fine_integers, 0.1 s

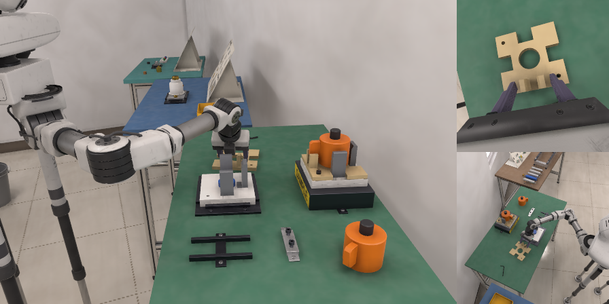R 747 180 39, 2 50 -86, 100 -4 0, 67. Base. Camera 865 -930 559, -11 91 -41, 99 10 -4
74699,17957,3945,-19689,-18886,-5357,6719,0,0,0

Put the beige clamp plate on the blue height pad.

74733,18307,3062,-19687,-18890,-5378,6719,-12,-8,1
